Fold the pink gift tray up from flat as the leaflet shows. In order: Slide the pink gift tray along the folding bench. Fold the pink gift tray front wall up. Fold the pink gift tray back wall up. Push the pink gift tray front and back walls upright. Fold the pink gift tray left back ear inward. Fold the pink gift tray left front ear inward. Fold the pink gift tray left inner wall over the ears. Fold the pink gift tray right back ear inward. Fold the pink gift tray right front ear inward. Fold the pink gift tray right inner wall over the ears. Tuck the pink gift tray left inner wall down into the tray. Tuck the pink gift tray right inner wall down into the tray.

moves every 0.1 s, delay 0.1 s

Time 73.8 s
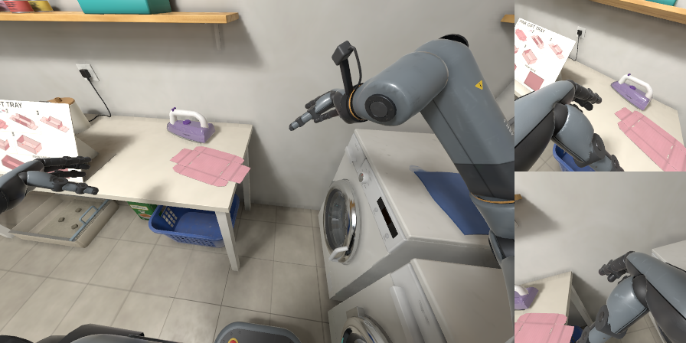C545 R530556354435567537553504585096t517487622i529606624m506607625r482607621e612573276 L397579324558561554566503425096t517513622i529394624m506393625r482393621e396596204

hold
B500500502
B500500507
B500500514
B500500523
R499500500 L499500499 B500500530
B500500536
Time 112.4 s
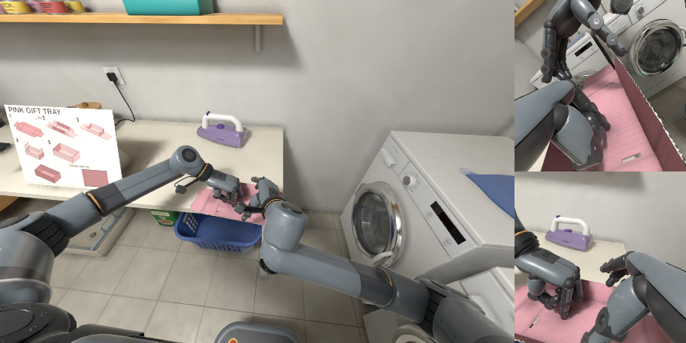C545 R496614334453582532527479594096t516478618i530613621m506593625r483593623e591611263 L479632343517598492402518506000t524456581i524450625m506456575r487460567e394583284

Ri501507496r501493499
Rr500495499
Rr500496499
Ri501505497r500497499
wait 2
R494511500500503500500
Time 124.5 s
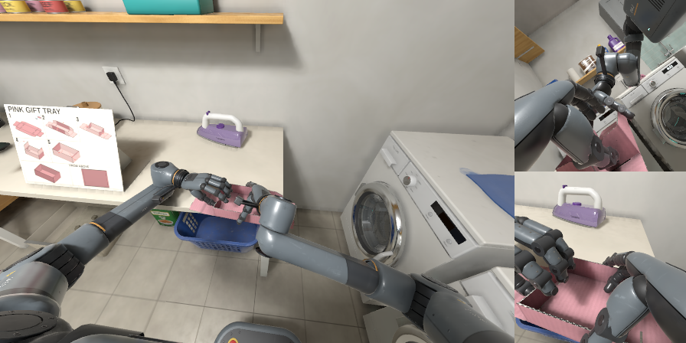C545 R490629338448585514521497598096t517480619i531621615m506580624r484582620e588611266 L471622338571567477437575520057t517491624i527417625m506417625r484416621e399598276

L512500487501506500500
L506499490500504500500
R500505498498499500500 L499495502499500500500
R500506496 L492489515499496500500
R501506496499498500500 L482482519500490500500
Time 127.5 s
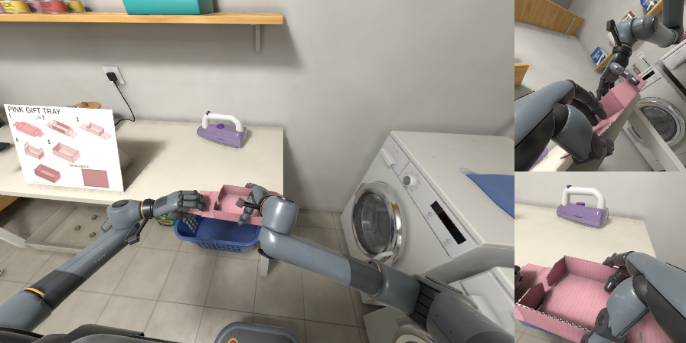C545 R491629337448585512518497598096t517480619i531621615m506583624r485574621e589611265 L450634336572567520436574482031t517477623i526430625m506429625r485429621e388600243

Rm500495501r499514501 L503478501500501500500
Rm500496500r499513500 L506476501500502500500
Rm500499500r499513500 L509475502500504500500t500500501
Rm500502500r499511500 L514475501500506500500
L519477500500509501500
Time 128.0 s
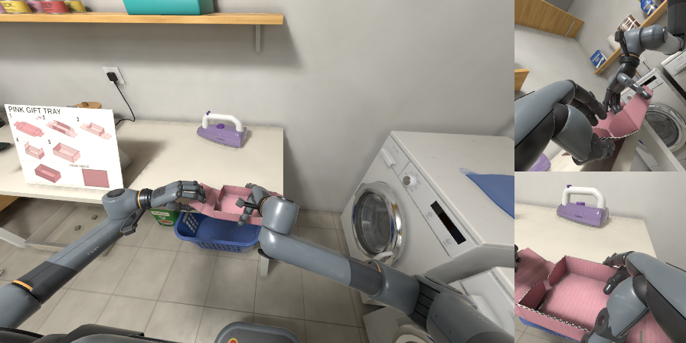C545 R490629337448585512518497598096t517480619i531622615m506578625r484586620e589611266 L452622336572567518435574484033t517479624i526430625m506429625r485429621e386595244

Rm500503500r501490501 L523482500499510502500t500498500
Rm500502499 L525486500499509504500t500497499
L524491500499508505500
Rm500502499r501493500 L520494500500507504500
Rr500495500 L506499502500507503500
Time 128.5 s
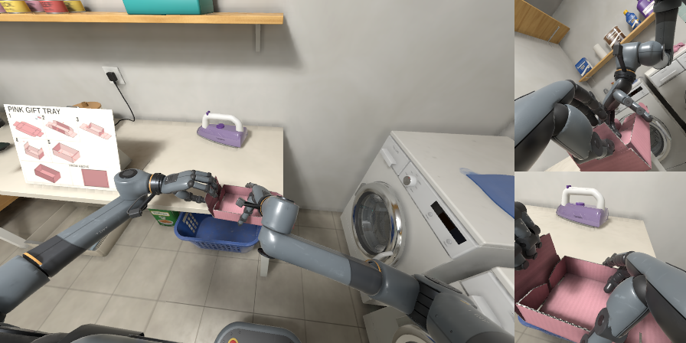C545 R491629337448585512518497598096t517480619i531621616m506580624r484585621e589610266 L464613335570571505429570494031t517477624i526430625m506429625r485429621e384591254

Rm500503500r500496500 L484504507500506501500
L468508512500506500500
L463509514500506500500
L462509516500506500500t500501500
L462508518500506500500
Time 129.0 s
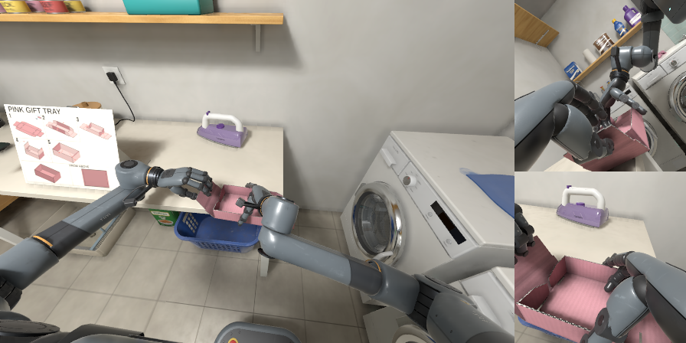C545 R491629337448585512518497598096t517480619i531621616m506582624r484584621e589610266 L455615339568573497427568503030t517476623i526429625m506429625r485429621e386589262

L465511516500506501500
L471516511500506502500
L481520507500504502500
L493522503
L501518500
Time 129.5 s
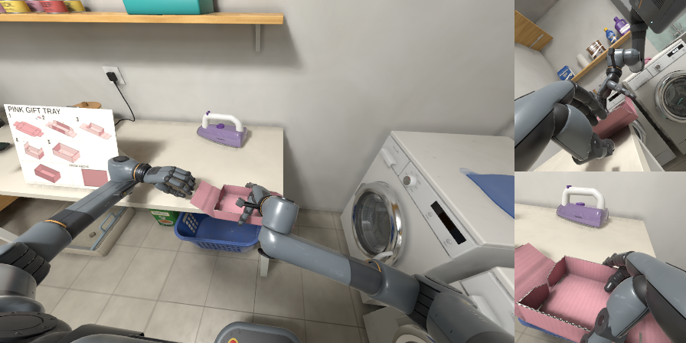C545 R491629337448585512518497598096t517480619i531621616m506582624r484584621e589610266 L439622346567574491427568511031t517477623i526429625m506429625r485429621e390589272

hold
L505499500500500501500
L514494498
L521489497500500502500
L524484496500500505500
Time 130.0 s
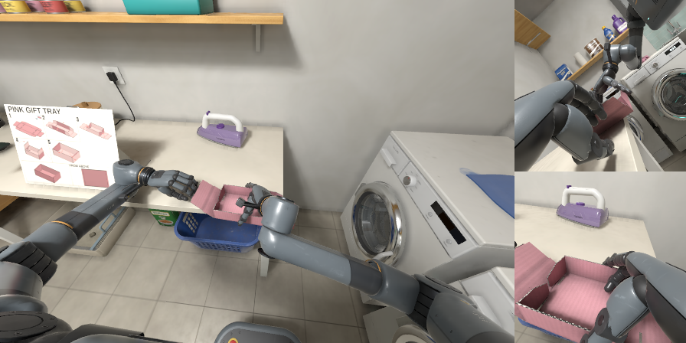C545 R491629337448585512518497598096t517480619i531621616m506582624r484584621e589610266 L442625345566574491427567511031t517477623i526429625m506429625r485429621e391590272

L525482496501500507500e494493495
L526486496502500508500
L526492496502500509500
L525496496501500510500
L524499496501500510500
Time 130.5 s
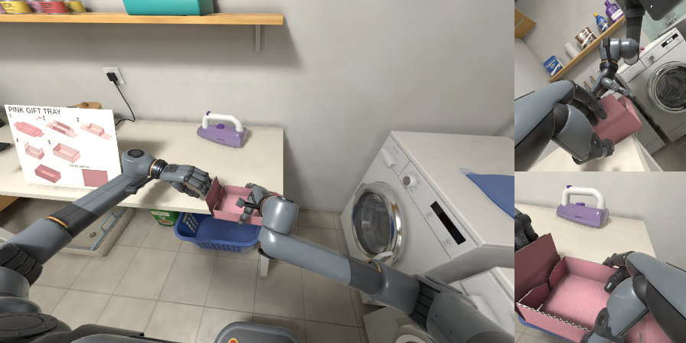C545 R491629337448585512518497598096t517480619i531621616m506582624r484584621e589611266 L455618343555583492418556512031t517477623i526429625m506429625r485429621e388587271

L521501497502500509500
L519504497502500509500
L517507497501500509500
L514509498501500510500
L511511499502500511500i500497501
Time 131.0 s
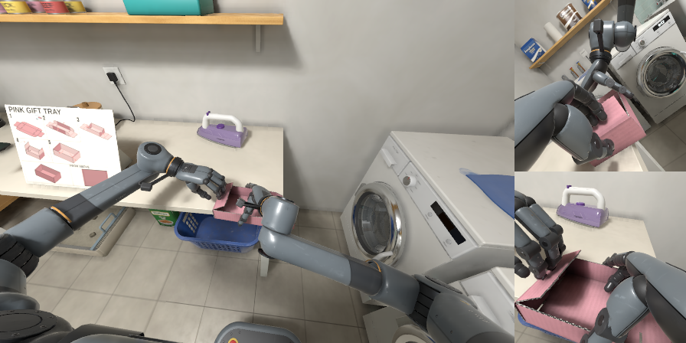C545 R491629337448585512518497598096t517480619i531621616m506582624r484584621e589611266 L466620341539592494409540514030t517477623i526431624m506430625r485429621e388583274

L508512499503500514500i500499500
L505512499503500516500
L502509500502500514500
hold
hold
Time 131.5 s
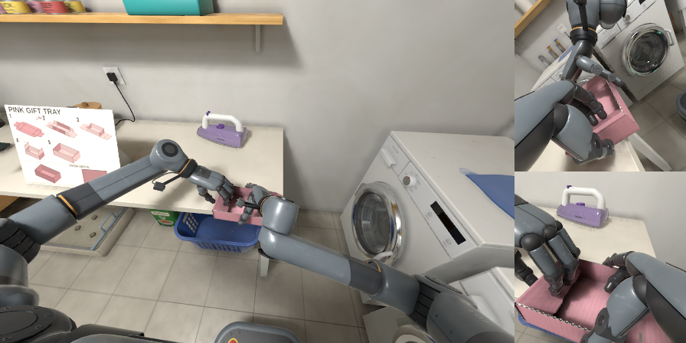C545 R490629337448585512518497598096t517480619i531621616m506582624r484584621e589611266 L468626340515599498402515515032t517477623i526429624m506429625r485429621e388578278

hold
hold
L500505501500502505500t500495500i500505500r501506500
L500510502501505509500t500489500i499510500r501511500
L499513502502507510500t500489500i500499500r501512500
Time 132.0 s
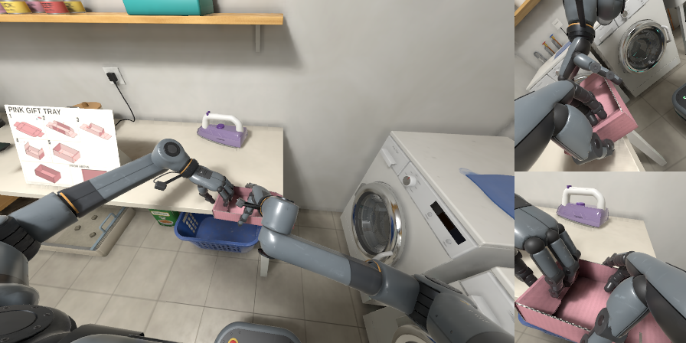C545 R491629337448585512518497598096t517480619i531621616m506582624r484585621e589611266 L468626340511599498402511516031t517477623i526430624m506429625r485430621e389577280

L499512501502507508500t500497500i500499500m500501500r500501500
L499506500501504504500t501496498i500503499m500506499r500502499
L499500500t501496498i499508499
L499497500t501494498m500505499r500502499
L500497501t500495499i500506499
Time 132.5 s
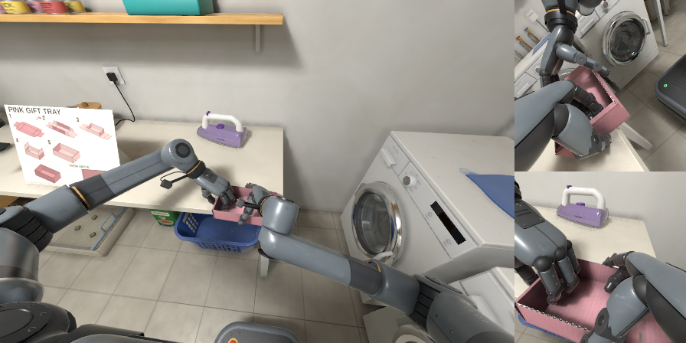C545 R490629337448585512518497598096t517480619i531621616m506582624r484584621e589611266 L467631341500600500403500525015t517466622i525435624m506433624r486438621e391577283

L500497501t500495499i500505499m500502500r500501500
Lt500494499i500505499m500502500
Lt501493498i500506499m500503500
Lt501492497i500506498m500503499r500501500
L501499500t501490497i499507498m500504499
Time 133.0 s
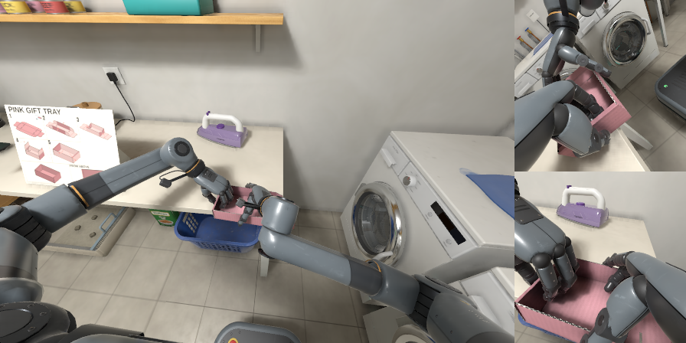C545 R491629337448585512518497598096t517480619i531621616m506582624r484584621e589611266 L467630341500600500403500524008t518462622i525440624m506437624r486440621e391576283

Lt501489496r500501500
Lt501489496r500501500
Lt501487496i499507498m500502500r500501500
Lt501486495r500502500
Lt501485494i499509497m500502499
Lt501484493i499510496m500503499
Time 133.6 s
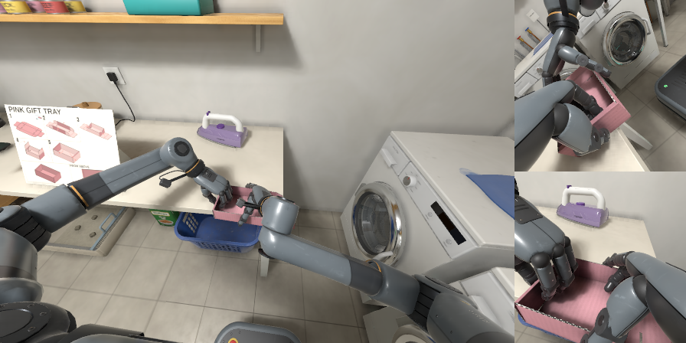C545 R491629337448585512518497598096t517480619i531621616m506582624r484584621e590611266 L467629341500600500403500524002t518460622i525442624m506441623r486442621e391576283

Lt502483493i499511496r500502499
Lt502482492m500503499r500502499
R500503499 Lt502481492i499512496m500503499
R502488498 L501500501t502480491
R506471498499499500500 L500500501i499513495m500504499
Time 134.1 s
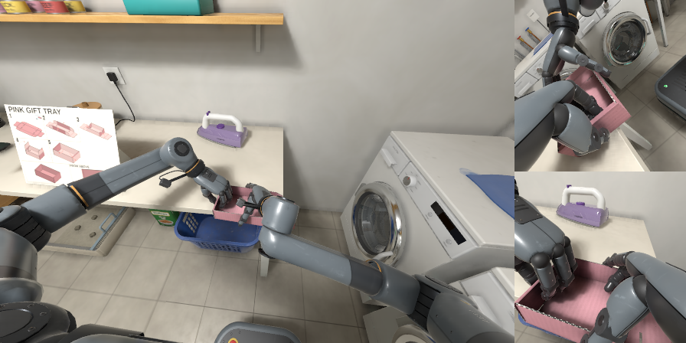C545 R491629337449585511518498598096t517480619i531621616m506582624r484583621e590610265 L467629340500600500403500524001t517460622i524442624m506442623r487443620e391576283

R510468499505492498500m500498500r500498500
R512478499511485496500e526482500
R516485499515481494500e533478495 L500501501500499501500t502482493i499512496
R519487500516480493500 L501501503500497501500
R523489501516479493500 L501500504500496500500t502483493i499511496m500503499r500501500
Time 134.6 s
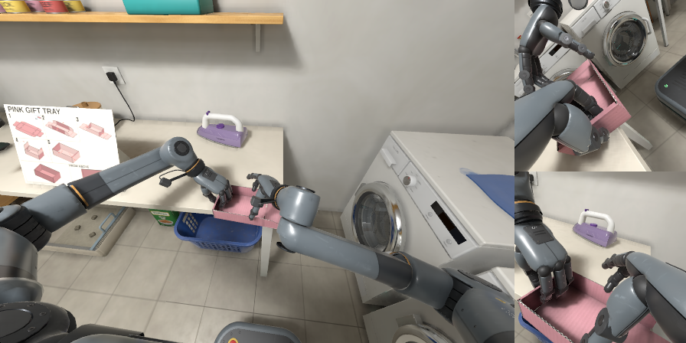C545 R498616336452586514494480598096t517481619i530618617m506581624r484580621e599603266 L467629341500600500403500523001t517460622i524442624m506442623r487443620e391576283

R526490501516479494500 L500501504500496500500t502484494i499510496
R529492502516479494500 L500504502t502486495i499508497m500502499
R532493502516479493500 L500507501500499500500t502488495
R536495503516479493500 L500509500t502489496i500507498
R539497504515479493500 L500511500
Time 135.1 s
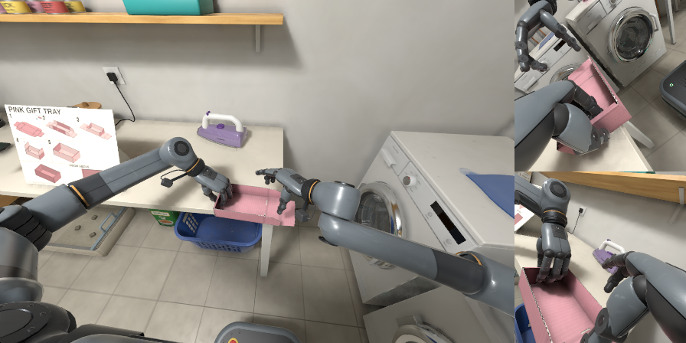C545 R513611338456587523454456577096t517481619i530618617m506581624r484580621e618585258 L467630343500600500402500518001t517460622i524443624m506442623r486443621e391576284

R542498506515479493500 Lt502485494i499508497
R542499506515480494500 Lt502484493i499509496m500503499r500502499
R529499505509488497500
Lt502483493i499510496
Lt503481492i499511496m500504499
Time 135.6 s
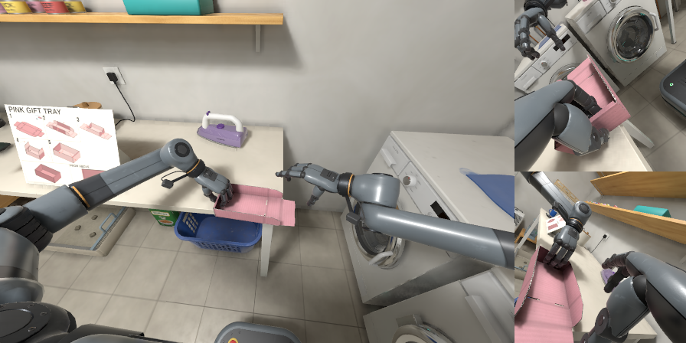C545 R531610340456584530430446548096t517481619i530618617m506581624r484580621e627557253 L467631343500600500402500518001t517460622i524443624m506442623r486443620e391577284

Lt503480492
R500501501500500499500 Li499512496
hold
R498501506502501502500t500519504i497475507m500503500r500504500 Lt503481492i499511496
R495502516505503507500t500524504i497470507 Lt503482493
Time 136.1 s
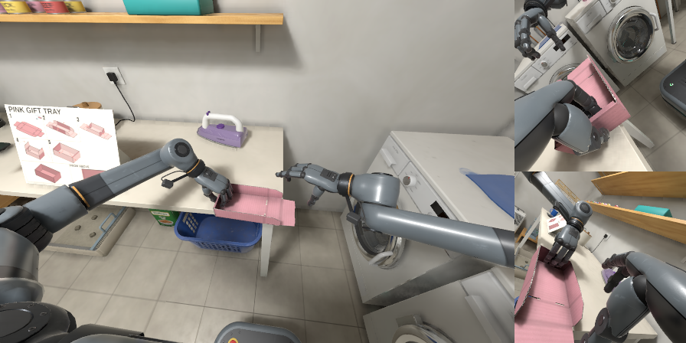C545 R531610340456585530430447547096t517481619i530618617m506581624r484580621e627556253 L467631343500600500402500518001t517460622i524443624m506442623r486443620e391577284

R493504522508505511500t500523503i497473505 L500507500t503483493i499510496
R493505523509507512500t500515501i499489502 L500508500t502484494i499509497m500503499
R493505523508507510500t500506500i499493501 Lt502485494r500501500
R491506522507506508500t500501500i500497500 L500509500
R487508522505505505500t500507500i500494500m500498500 Li499508497
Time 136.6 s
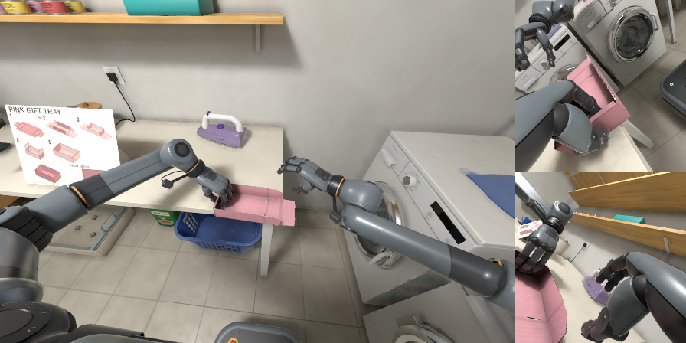C545 R527611352446570546446429545061t517508623i527586625m506584624r484584621e622583251 L467631343500600500402500518001t517460622i524443624m506442623r486442620e391577284

R483509523502504503500t500502500i500499500m500500501
R483509520500503501500t500508500i500496500m500498500 Li499510496r500502499
R487511514500503500500t500499500i500501500m500501500
R492516507
R495522501 Lt502483494i499511496
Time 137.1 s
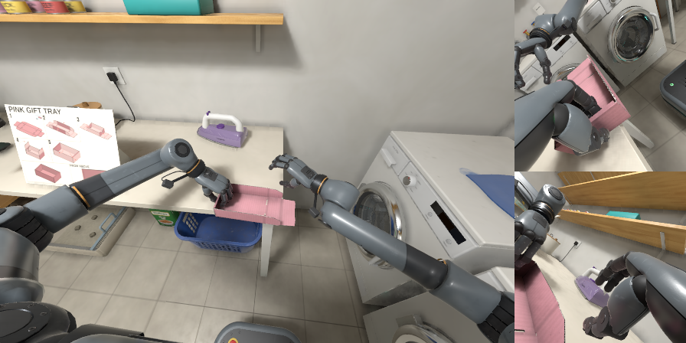C545 R519616361446567551451426546054t517512624i527583625m506583624r484584621e611598255 L468631343501600500402500518001t517460622i524443624m506442623r486443620e391577284

R496520493500499500500
R494510482500496500500 Lt502483493
R490503475500492500500 Li499510496r500501500
R484501474499489500500 Lt502484494
R478501480499487500500t500499500
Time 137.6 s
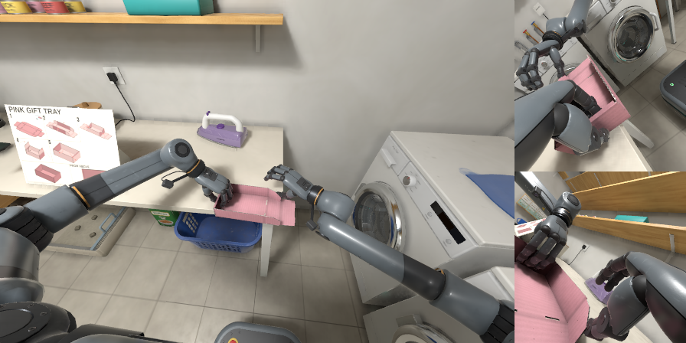C545 R515622352442567547448426542057t517510624i527584625m506583624r484584621e610600253 L467631343500600500402500518001t517460622i524443624m506442623r486443620e391577284

R473501489500486500500
R473501500500487500500 L499509500
R476500508499489500500
R482500512499492500500t501500500
R490500513500494500500
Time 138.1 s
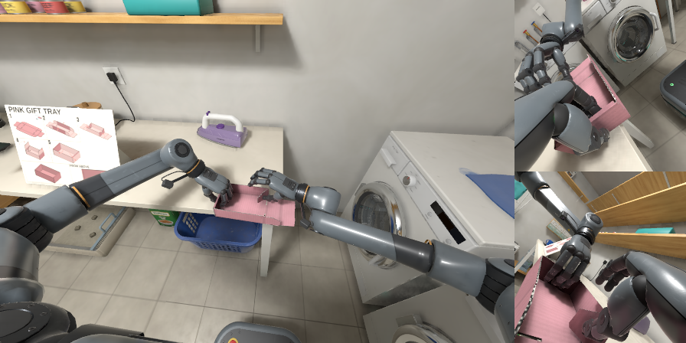C545 R501622349433567533440426529058t516509623i527584625m506583624r484584621e611590267 L467631343501600500402500518001t517460622i524443624m506442623r486442621e391577284

R496496505500495500500
R501489492499496500500t500501500
R506483480500497500500
R511479473500497500500
R515481468500495500500
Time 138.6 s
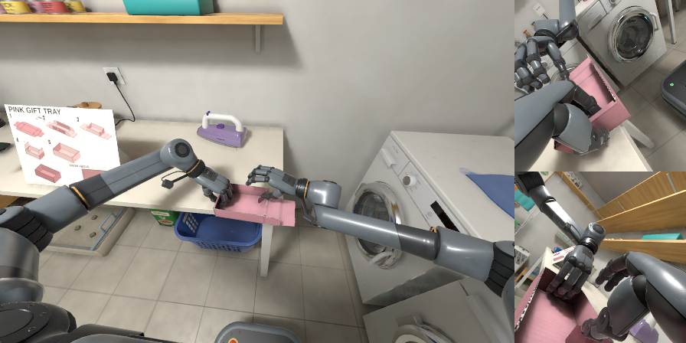C545 R501617345431567528438426524058t517509624i527584625m506584624r484584621e612582271 L467631343501600500402501518001t517460622i524443624m506442623r486442621e391577284

R519486463500494500500
R520493460499494500500
R518498459499493500500
R513507463500494500500
R506518470499496500500
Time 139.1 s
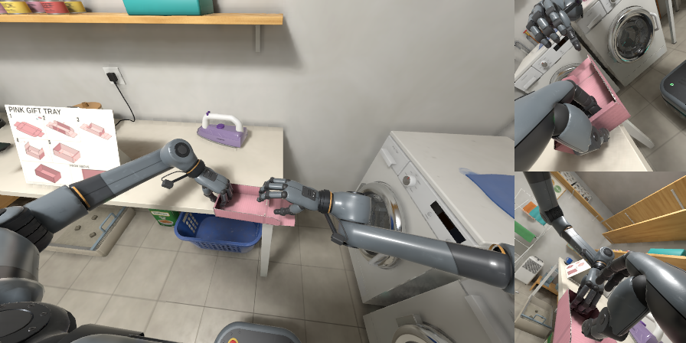C545 R511611324429567521435426518058t517510624i527584625m506584624r484584621e623570258 L467631343501600500402501518001t517460622i524443624m506442623r486442621e391577284

R499525483499497500500
R495527498
R495521511500498500500
R499510522500496500500
R499502528499493500500
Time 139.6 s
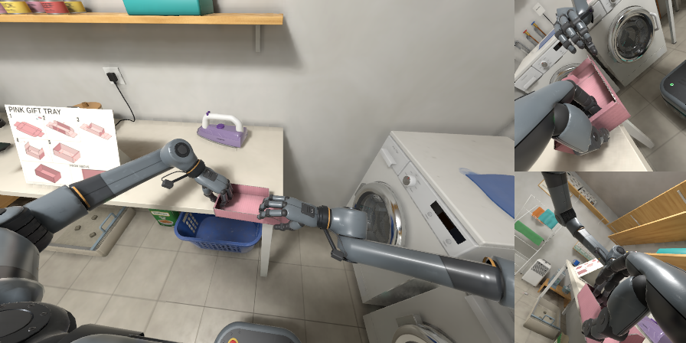C545 R510622320428567517435426515058t517510624i527584625m506584624r484584621e623575256 L467631343501600500402501518001t517460622i524443624m506442623r486442621e391577284

R494500531499491500500
R485500528500490500500
R477500520500490499500
R474500510500490499500
R476501502500491500500t499501500
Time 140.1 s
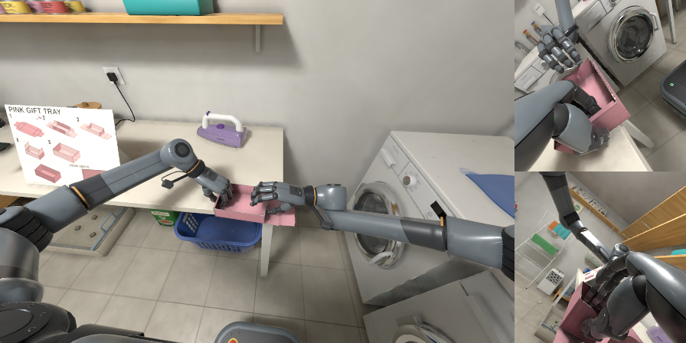C545 R503622332426567504433426503058t517510624i527584625m506584624r484584621e613573274 L467631343501600500402500518001t517460622i524443624m506442623r486442621e391577284

R481501496500494500500
R487501492500495500500
R496498497 L499508500
R507493509500502500500 L499506500
R518485514500507500500 L499504500
